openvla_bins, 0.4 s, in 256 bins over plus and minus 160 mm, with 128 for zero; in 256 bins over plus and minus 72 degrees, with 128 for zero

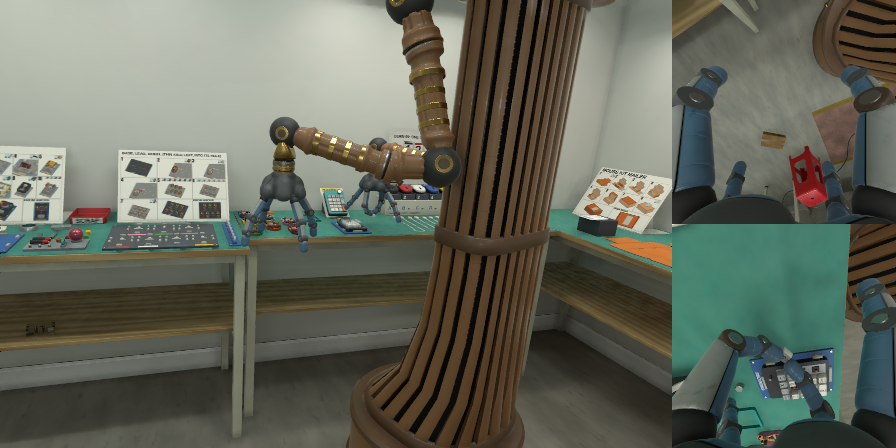R 154 -40 1969, -7 97 25, -59 16 -79, 9, tips 0 -15 163, 126 0 171, 0 14 164, -135 0 167. L -153 32 1292, -7 97 25, 78 -10 62, 195, tips 0 110 179, 110 0 179, 0 -110 179, -110 0 179. Base. Camera 1276, 7 -97 -25

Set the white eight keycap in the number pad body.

92 130 113 133 60 110 0 128 128 128 128 128 128 128 128 128 128 128 128 128 128 128 128 128 128 255 128 128 128 128 128 128 128 128 128 128 128 128 128 128 128
